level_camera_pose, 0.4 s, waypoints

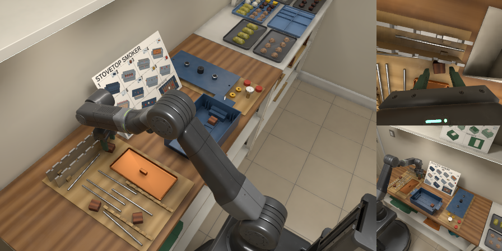R -250 980 751, 0 100 -1, 27 1 96, 50. Base. Camera 1036, 5 75 66, 100 -7 0
R438745438500600499527501596050 B500500500

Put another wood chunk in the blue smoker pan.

R438752438500600500527500596050
